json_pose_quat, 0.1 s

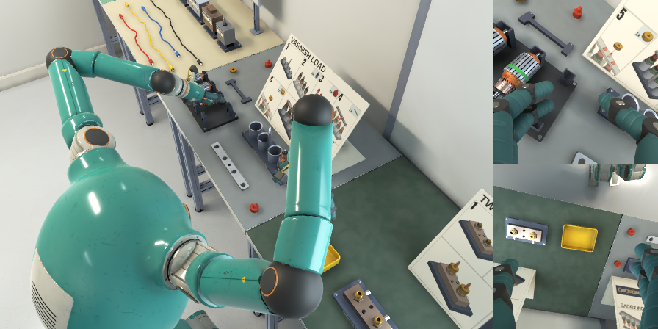R 328 -292 362, 0 0 -100, 0 100 0, 126, tips 0 -75 146, 12 74 147, -12 74 147. L 544 299 128, 71 -7 -70, 22 -92 32, 50, tips 0 34 145, 12 -33 147, -12 -33 147. Base. Camera -135 -647 1144, 42 49 -76, 73 -68 -4
{"right": {"position": [0.328, -0.292, 0.362], "rotation": [0.001, 0.000, 1.000, 0.001], "gripper": 0.126, "thumb": [0.000, -0.075, 0.146], "index": [0.012, 0.074, 0.147], "middle": [-0.012, 0.074, 0.147]}, "left": {"position": [0.544, 0.299, 0.128], "rotation": [0.108, 0.906, 0.168, 0.374], "gripper": 0.050, "thumb": [0.000, 0.034, 0.145], "index": [0.012, -0.033, 0.147], "middle": [-0.012, -0.033, 0.147]}, "base": [0.000, 0.000, 0.000]}

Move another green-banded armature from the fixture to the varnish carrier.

{"right": {"position": [0.328, -0.293, 0.362], "rotation": [0.000, 0.001, 1.000, 0.000]}, "left": {"position": [0.553, 0.339, 0.117], "rotation": [0.076, 0.906, 0.034, 0.414], "index": [0.012, -0.034, 0.147]}}
